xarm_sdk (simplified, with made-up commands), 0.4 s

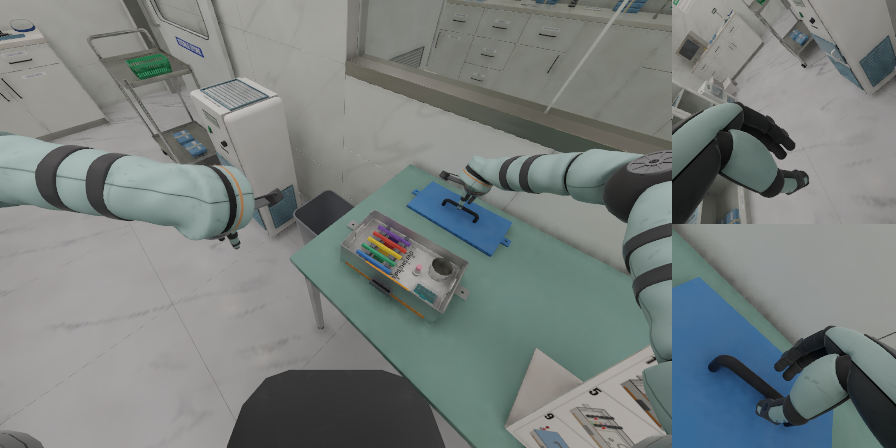R 643 -411 59, 0 0 -100, 65 -76 0, 33, tips 13 16 105, 18 62 106, 3 62 105. L 387 204 226, 0 0 -100, -64 -76 0, 24, tips 12 -21 105, 18 -57 105, 4 -57 105. Base. Head 0 44. Camera 141 0 581, 62 0 -78, 0 -100 0
right.set_servo_cartesian([643.0, -410.7, 59.0, -180.0, -0.1, 40.9])
right.set_gripper_position(352)
right.move_thumb(12.6, 16.0, 104.8)
right.move_index(17.7, 62.3, 105.6)
right.move_middle(3.4, 61.6, 105.3)
left.set_servo_cartesian([386.6, 204.2, 226.4, 179.8, 0.2, -40.1])
left.set_gripper_position(248)
left.move_thumb(12.2, -21.3, 104.9)
left.move_index(18.0, -57.4, 105.0)
left.move_middle(3.6, -57.4, 105.1)
base.move(0.0, 0.0, 0.0)
head.move(0.1, 44.1)

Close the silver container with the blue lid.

right.set_servo_cartesian([643.2, -411.3, 33.0, -180.0, -0.1, 40.9])
right.set_gripper_position(347)
right.move_thumb(12.6, 16.2, 104.8)
right.move_index(18.4, 61.9, 105.6)
right.move_middle(3.3, 62.2, 105.3)
left.set_servo_cartesian([386.9, 204.1, 226.4, 179.8, 0.2, -40.1])
left.set_gripper_position(244)
left.move_thumb(12.3, -21.4, 104.9)
left.move_index(17.9, -57.5, 105.0)
left.move_middle(3.6, -57.4, 105.3)
base.move(0.1, 0.0, 0.0)
